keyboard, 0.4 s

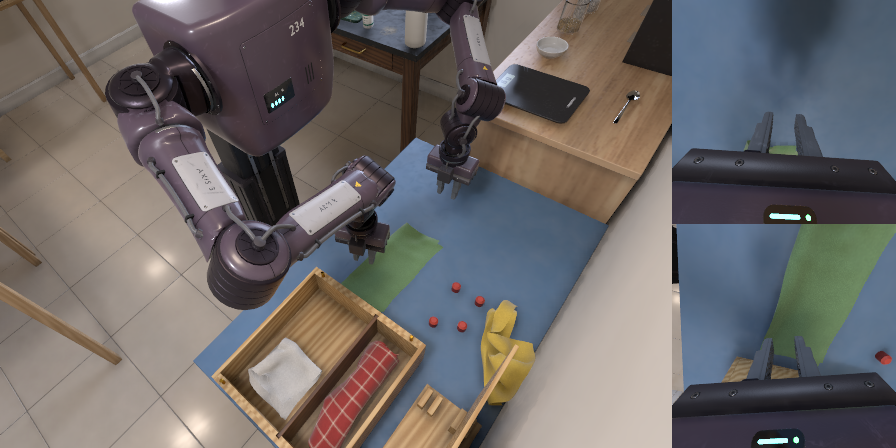R -19 816 499, 0 100 0, 94 0 -33, 26. L 201 816 680, 1 100 0, 82 -1 -58, 27. Base. Camera 901, -8 80 59, 99 10 0

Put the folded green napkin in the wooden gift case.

R> a9 f12 w1 e13 L> a66 f9 s28 e3
